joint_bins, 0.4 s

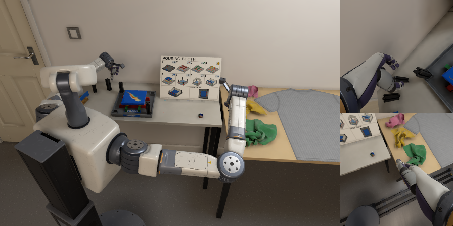R joints 76 70 -54 90 90 -90 50, 541 -391 1054, -24 48 -84, 85 -31 -42, 28, tips 55 104 74, 26 140 101, 4 153 102, -18 145 98, -40 123 85. L joints 71 43 -57 63 39 -71 28, 732 444 950, -1 22 -97, -96 -28 -5, 47, tips 15 -16 124, 24 -78 125, 6 -78 125, -10 -41 63, -21 -40 57. Torso joints 660. Base. Camera -362 -614 1846, 67 37 -65, 48 -88 -1

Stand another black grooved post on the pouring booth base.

128 128 128 128 128 128 128 76 128 128 128 128 128 128 128 128 128 128 128 128 128 128 128 134 140 107 122 122 152 70 125 128 128 128 128 128 128 128 128 128 128 129 129 128 129 129 128 128 128 128
